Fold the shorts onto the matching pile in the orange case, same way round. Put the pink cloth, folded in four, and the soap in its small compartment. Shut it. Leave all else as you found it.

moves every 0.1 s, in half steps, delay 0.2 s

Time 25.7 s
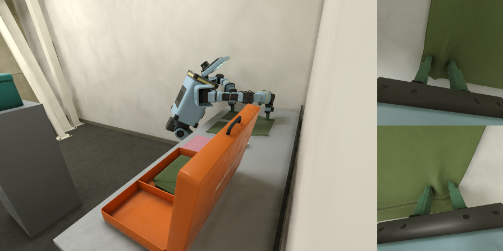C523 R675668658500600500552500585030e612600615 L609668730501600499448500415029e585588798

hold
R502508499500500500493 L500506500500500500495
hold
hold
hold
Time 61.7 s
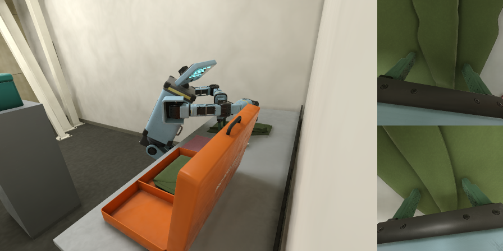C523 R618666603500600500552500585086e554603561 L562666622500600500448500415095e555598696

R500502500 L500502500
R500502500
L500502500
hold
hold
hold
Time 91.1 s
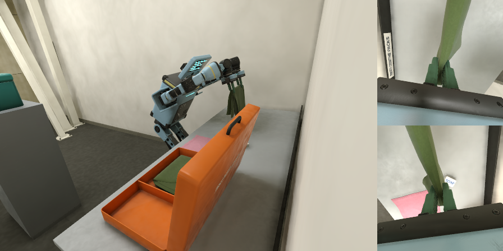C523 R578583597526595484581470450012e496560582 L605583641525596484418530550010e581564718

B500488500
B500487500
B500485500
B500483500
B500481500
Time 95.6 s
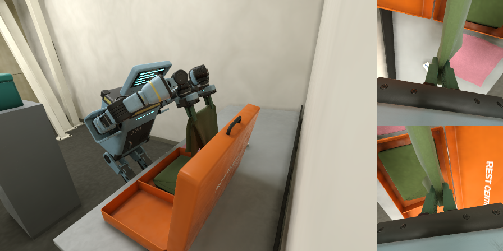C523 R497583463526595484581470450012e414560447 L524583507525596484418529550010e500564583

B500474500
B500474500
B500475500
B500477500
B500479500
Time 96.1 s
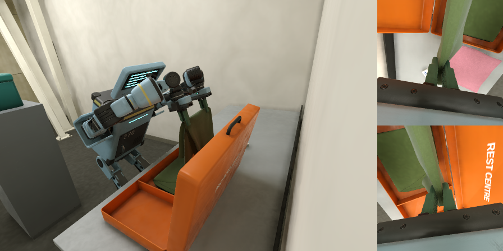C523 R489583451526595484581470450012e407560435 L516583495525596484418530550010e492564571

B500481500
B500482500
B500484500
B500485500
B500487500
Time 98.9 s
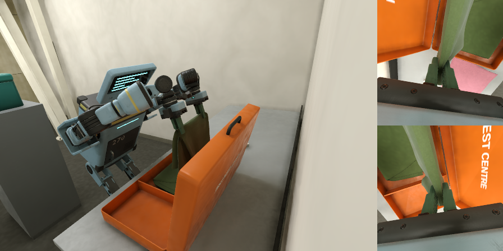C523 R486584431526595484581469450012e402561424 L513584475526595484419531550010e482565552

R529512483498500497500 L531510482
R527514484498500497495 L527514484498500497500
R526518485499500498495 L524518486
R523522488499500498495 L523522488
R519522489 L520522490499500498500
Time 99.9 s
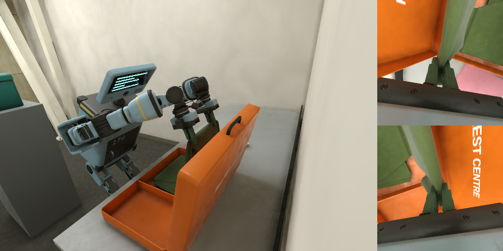C523 R498593424529594482580466451009e408567429 L525593468529594482420534549010e480570544

hold
hold
hold
hold
hold
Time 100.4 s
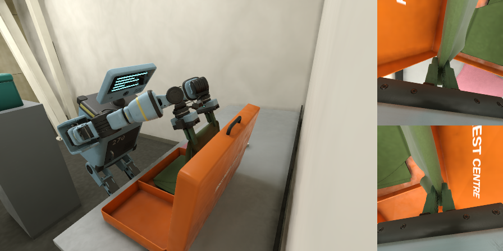C523 R498593425529594482580466451009e408567429 L525593468529594482420534549010e480570544

hold
hold
hold
hold
hold
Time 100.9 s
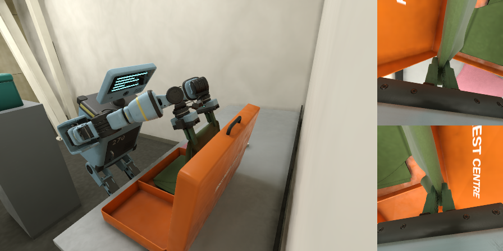C523 R498593425529594482580466451009e408567429 L525593468529594482420534549010e480570544

hold
R498504501 L498504501501500497500
R497510502 L497510502
R495514503 L497514502499500498500
R495514503499502498500 L495514503
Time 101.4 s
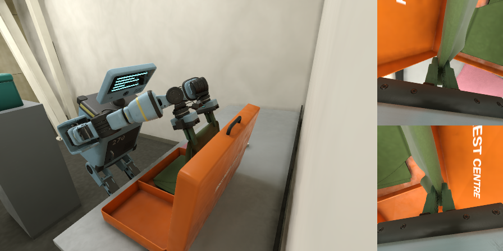C523 R498594425530594482580465451009e408567428 L524594469530594482420535549010e481571545

R494516501 L493516504499500498500
R494518501499500498500 L493518504e509504518
R493520504 L493518504499502498500
R491520505499500498500 L493518504498500497500
R491520505498500497500 L491522505
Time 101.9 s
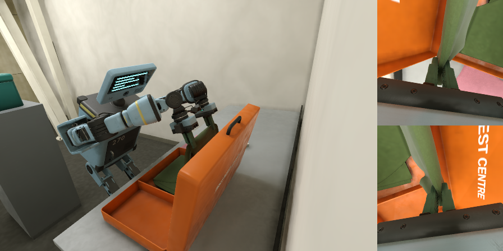C523 R496599425531593481579464451009e406569423 L523599469531593481421537549010e484573549

R490520503 L491522505499500498500
R490522506499500498500 L487522505499500498500
R486524508498500497500 L486522508498500497500
R485524509 L487524510
R485524509499500498500 L486524508499502498500
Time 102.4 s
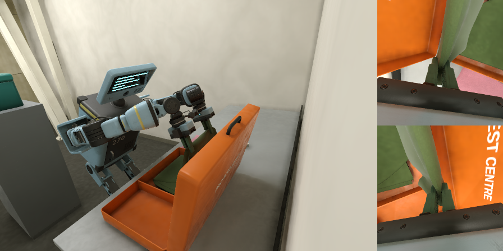C523 R493605427533592479578461452009e402572418 L520605471534592480422540548010e487576555

R485524509498500497500 L485526509498502497500
R484526508498500497500 L483526510498500497500
R483526510498500497500 L481524511498500497500
R481526511498500497500 L481526511
R479526512498500497500 L481528511498500497500
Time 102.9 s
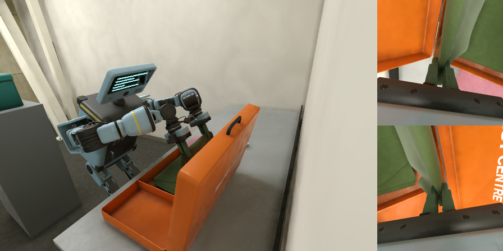C523 R489612430536591477577457453009e398575413 L516612474537590478423543548010e490580560

R481526511 L481526511e505504520
R481526511498500497500 L480526514498500497500e506508522
R479528512 L479526515498500497500e507514519
R478528513498500497500 L478528513498500497500e506512517
R478526513498500497500 L478526513498500497500
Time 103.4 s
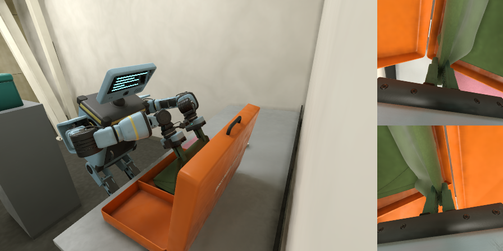C523 R483620433539589476576454453009e394578409 L510620477540588476425547547010e492584566

R478526513498500497500 L478526513498500497500
R478526513498500497500 L478528513498500497500
R476528514498500497500e487504489 L478528513498500497500
R476528514498500497500 L476526514498500497500
R476526514498500497500 L476526514
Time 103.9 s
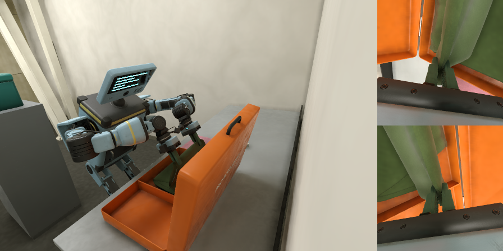C523 R477627437542587474574450455009e391580406 L504627481543586474426550545010e493587570

R476526514498500497500 L479526515498500497500
R478526513498500497500 L479526515498500497500
R479526515498500497500 L476526514498500497500
R478526513498500497500 L478524513498500497500
R476526514498500497500 L478526513498500497500
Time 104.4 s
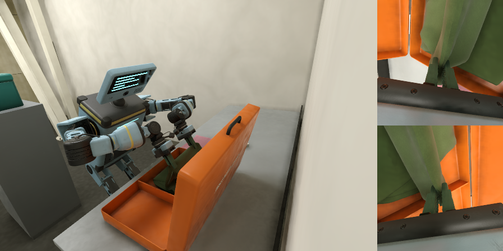C523 R471635441545585472572447456009e389583404 L498635485546584472428554544010e493591574

R476524514498500497500 L478526513498500497500
R478522513498500497500 L478522513498500497500
R478524513498500497500 L478522513498500497500
R479524512498500497500 L478524513498500497500e500506504
R479522512498500497500 L479522515500500496500
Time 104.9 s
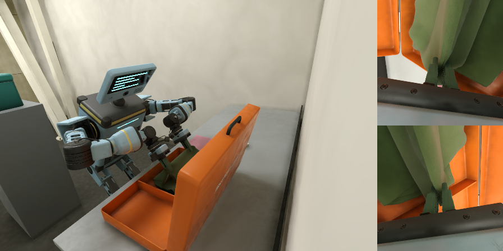C523 R465641445548582470570443457008e388586403 L492641488549582470430557543010e494595576

R479520512498500497500 L480520514498500497500
R479520512498500497500e500506500 L479522512498500497500
R479520512498500497500e505506504 L479520512498500497500
R482520513498500497500 L479518512498500497500
R481520511498500497500 L482518513
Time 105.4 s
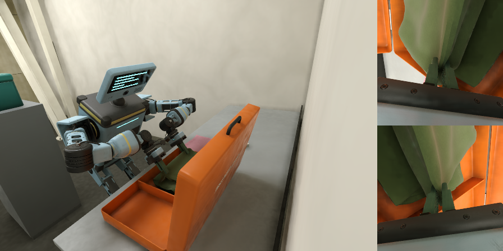C523 R459647448551580468568440458008e388589402 L486647492552579468432561542010e494597576

R483512510498500497500 L483512510498500497500
R481516511498500497500 L483516510498500497500
R483516510 L483516510498500497500
R485514509499500498500 L483514510
R485512509 L485512509
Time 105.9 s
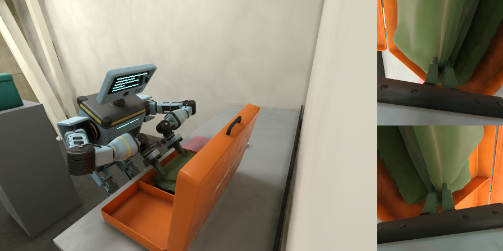C523 R454652451554578467566437459008e388592402 L481652495554577467434564540010e494601576

R486510508499502498500 L486512508
R486510508 L486510508499500498500
R488510507 L488510507
R489508504 L490510506
R490506506 L492506507
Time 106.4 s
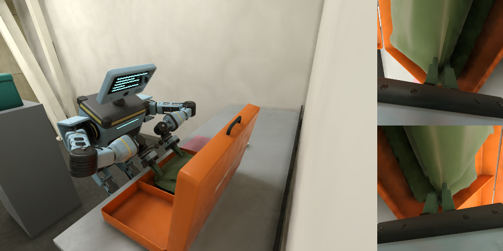C523 R450654453555577466565436459009e390595403 L477654497555576466435565540010e494604576

R493506504 L494504506
hold
hold
hold
R500500500500500500500
hold
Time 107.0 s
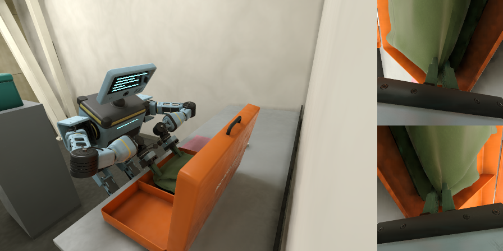C523 R449655454555576466565435460009e390595403 L476655498555576466435565539010e494604576

R502502499
hold
hold
R500500500
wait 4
R500500500
hold
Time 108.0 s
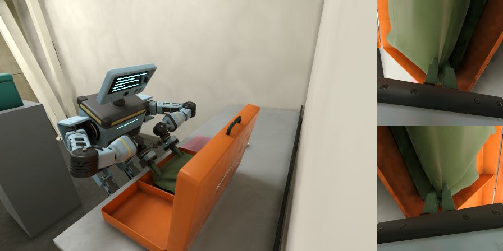C523 R449654454555576466565435460009e390595403 L476655498555576466435565540010e494604576

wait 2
R502504499500500500506 L500502500502500499504
R501508497499500503515 L500502500502500499515
R499506498499500503504 L500502500501500502504
R500500500 L500498500
R498496501500498500490 L500496500
R498494501500498500515 L497496499500502500515
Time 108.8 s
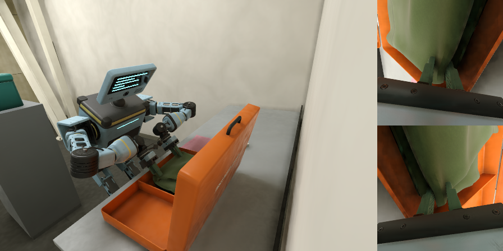C523 R449655454554577466565436460014e390595403 L476655498555576467435565540015e494604576

R498492501 L497494499
R495490503501500502514 L497490502500500500509
R489488504 L491486505501500502500
R485482507 L486482508
R481474511501500502500 L481474511503500501500
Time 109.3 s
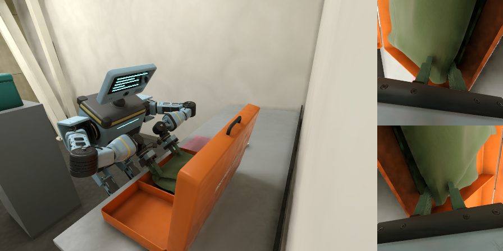C523 R448653455554577466566436460032e389594403 L475653499555577466435564541032e494603576

R479468515502500503505 L478468513502500503505
R481464511504500507500 L481464511504500507500
R486460508506500510503 L488460507506498510504
R491456505509502515500 L491456505509498515500
R495456503512502521504 L495456503513500518503
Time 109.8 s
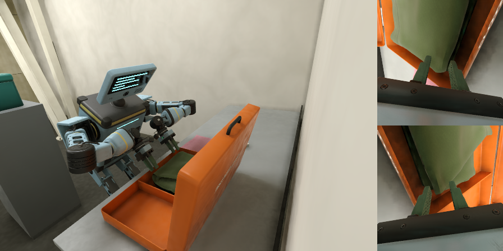C523 R443644458550581469569441459040e388588403 L470644502551580469432559542041e494598575

R503456501513500522500e485466498 L501456502515500521500e498482501
R507456496513500522500 L507456496514500524500e499468505
R514456492514500524500 L515458491514500524500e498460504
R521460488515500526505 L521458488514500524505
R522464487514500524500 L521464488514500524500
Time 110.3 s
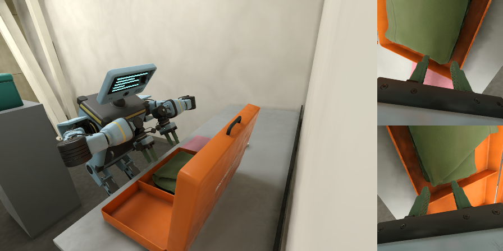C523 R443631457532592479579462452044e385580402 L471631501533592481422538549044e494589576

R522466487513500522500 L522466487513500522500
R521472488511500519500 L521472488511500519500
R517478490511500514500 L516478488509500515500
R509488495 L510488494505500509500
R503496498501500502500
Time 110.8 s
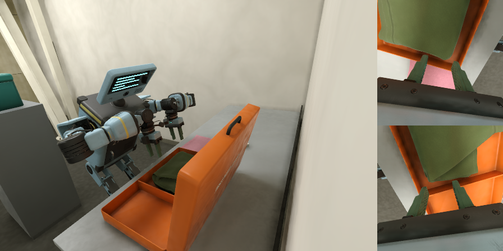C523 R449623454513599492585485449049e387579404 L476623498514599492416516552049e493586573

hold
hold
L500500500
B500502500
B500505500
B500508500
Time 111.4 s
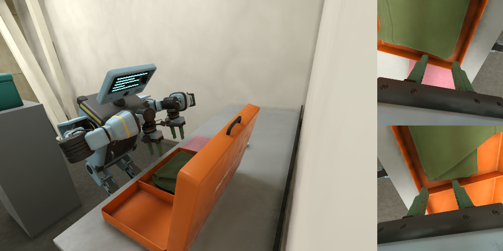C523 R449622454512599492585486449049e388578404 L476622498513599493416514552049e493586573

B500512500
B500516500
B500519500
B500522500
B500524500
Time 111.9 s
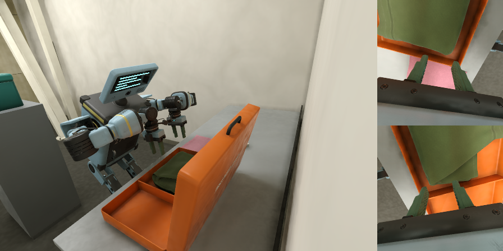C523 R452622459512599492585486449049e391578411 L480622503513599493416515552049e497586579

B500527500
B500530500
B500532500
B500533500
B500535500
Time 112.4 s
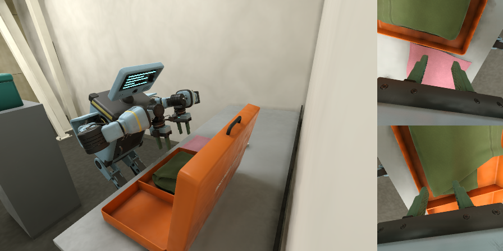C523 R460622472512599492585486449049e399578424 L487622516513599493416515552049e505586592

B500536500
B501537500
B501538500
B500538500
B500538500
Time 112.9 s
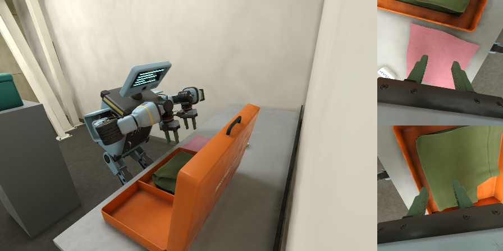C523 R471622489512599492585486449049e410578441 L498622533513599493416515552049e516586609

B500538500
B500537500
B500536500
B500535500
B500533500
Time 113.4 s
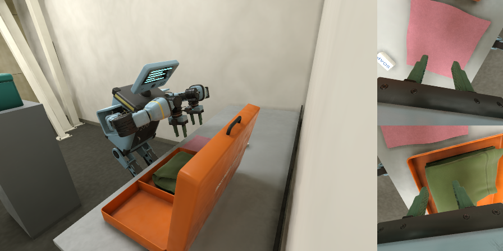C523 R482622507512599492585486449049e421578459 L509622551513599493416515552049e526586627

B500531500
B500529500
B500527500
B500525500
B500522500
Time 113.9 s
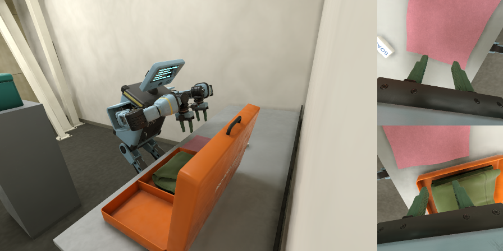C523 R491622522512599492585486449049e430578473 L518622566513599493416515552049e535586641

B500518500
B500515500
B500512500
B500508500
B500505500
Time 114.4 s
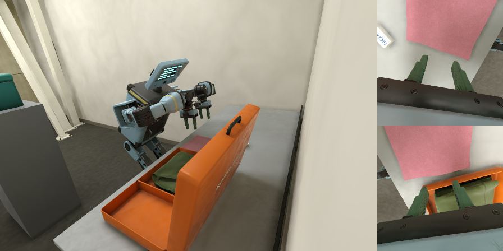C523 R496622531512599492585486449049e435578481 L523622575513599493416515552049e540586650

hold
hold
R500516496501502502503 L503516498501502502503
R499532494503502505500 L506532499503502505500
R500546493504504507500 L511546498504502507500
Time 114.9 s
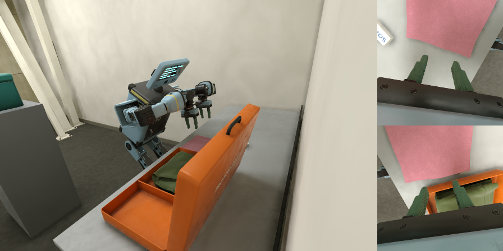C523 R497623532512599492585486449049e436579482 L524622576513599493416515553049e541587651

R500554493504504507500 L511554496504504507500
R499560491505504509500 L511560496505504509500
R498562489507504508503 L511562496505504509503
R498564489506504506500 L512564497504504507500
R498566489504504507500 L510566497504502507500
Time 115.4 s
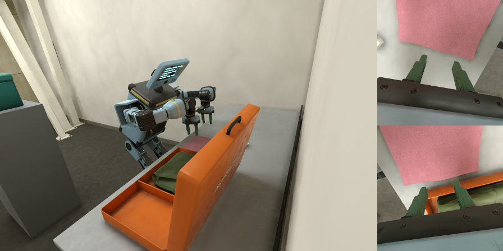C523 R497637530505600497583494445055e436588481 L527637575505600497417506556055e542596650

R500562493503504505500 L510562497503502505500e499526498
R500558496502502503500 L508558498502502503500e499522498
R500552496e499520498 L506552499e498524501
R498550497 L503548498e498524501
R499542498 L502542499
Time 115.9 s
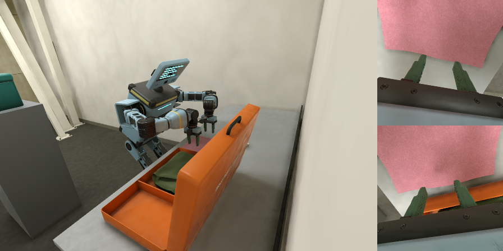C523 R497654528500600500582500443055e436597480 L530654574500600500418500558055e541604650

R499538498 L502538499
R501530497 L502530499
R499526498 L500526500
R500520500 L500520500
R500514500 L500514500
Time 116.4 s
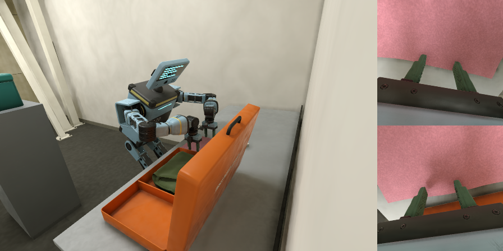C523 R497664527500600500582500442055e436601480 L531664574500600500418500558055e541609650

hold
L500502500
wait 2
R500502500 L500502500
R500504500 L500504500
R500506500 L500504500
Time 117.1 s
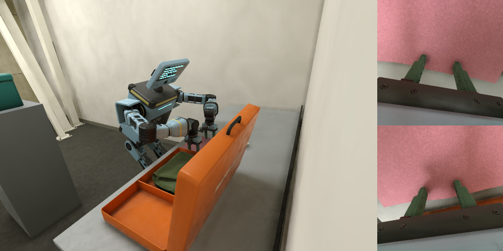C523 R497667527500600500582500442055e436602480 L531667574500600500418500558055e541610650

R500506500 L500506500
R500506500
hold
hold
L500506500
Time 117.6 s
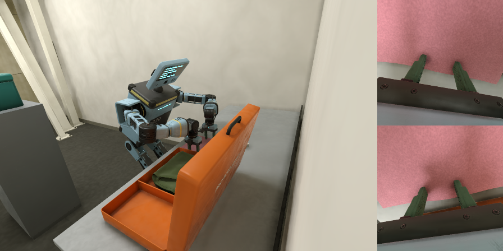C523 R497668527500600500582500442055e436603480 L531668574500600500418500558055e541610650

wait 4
R500506500500500500493 L500504500501500502493
hold
R500504500 L500506500500500500500
hold
R500506500501500502495 L500506500500500500495
hold
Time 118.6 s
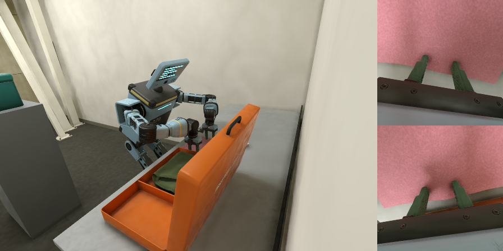C523 R497667527501600500582500442048e436603480 L531668574500600500418500557048e540610650

hold
R500504500
R500504500500500500493 L500504500500500500494
R500506500
L500506500
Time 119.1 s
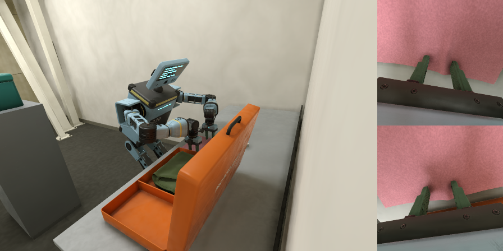C523 R497667527500600500582500442037e436603480 L531667574500600500418500557038e540610650

hold
R500504500500500500495 L500506500501500502494
hold
R499506498
hold
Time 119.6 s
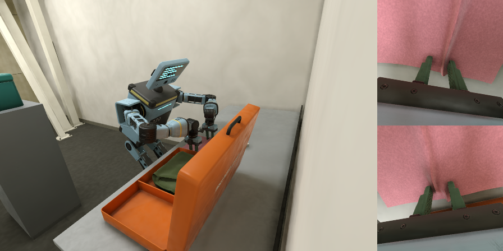C523 R497667527501600500582500442032e436603480 L531668574500600500418500557032e540610649

R500506500501500502494 L498506501500500500494
hold
hold
hold
R500504500500500500494 L500506500500500500495
hold
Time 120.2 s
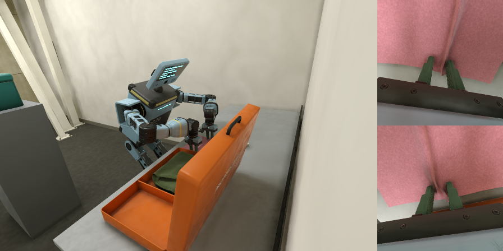C523 R497667527500600500582500442027e436603480 L531668574500600500418500557026e540610649

R499506498
hold
R500506500500500500494 L500506500501500502493
hold
hold
hold
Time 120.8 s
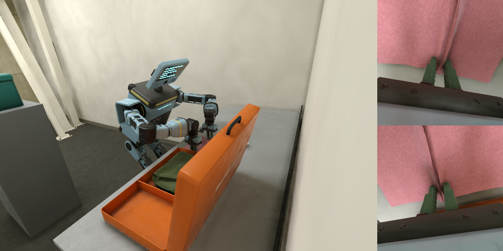C523 R497667527501600500582500442016e436603480 L531668574500600500418500557017e540610649

R499506498499500503494 L501506502500500500493
hold
R499506498500500500500 L501506502500500500494
L500506500500500500494
R499504498500500500497
R499506498500500500497
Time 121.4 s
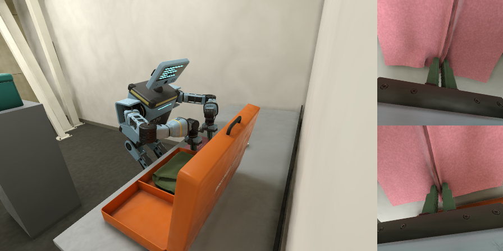C523 R497667527500600500582500443010e436603480 L531667574500600500418500557006e541610650

L501506502
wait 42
R499504498
hold
R499506498
hold
hold
hold
hold
hold
hold
hold
hold
R499498498 L501498502
R499490498 L501488502
R502480499498500501500 L503478501501502497490
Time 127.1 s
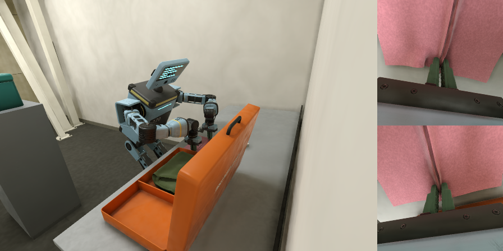C523 R497667527501600500582500443008e435603480 L531667574500600500418500557006e541610650

R502472499 L503472501
R502468499 L505468501
R504464500497502499500 L507464500499500498500
R506462499 L508462502
R507462500498500497500 L509460504498500497500
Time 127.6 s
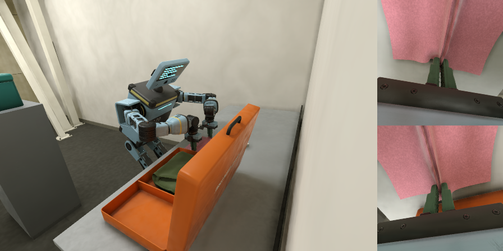C523 R498659527501600499581499442008e436599480 L531659574501600499419501558005e541606650

R511456498 L513456502497500495500
R513454499496500498500 L514456501499500494500
R520452498495500496500 L521452499499500494500
R523454496497500495500 L525452499497500495500e501468502
R527456495496500493500 L528456497497500495500
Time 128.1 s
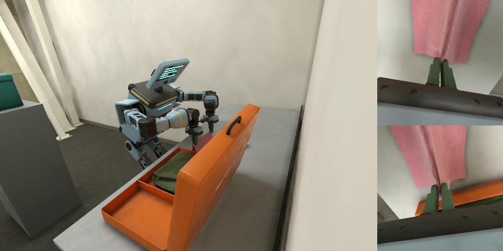C523 R501647527504600497581495442008e437593481 L535647574505600497419506558005e542601651

R529460494494500494500 L530460496498500492500
R531466493494500494500 L531468498498500492500
R532474495497500495500 L533474497496500493500
R534480494497500495500 L536480495496500493500
R536482490496500493500 L538482494496500493500
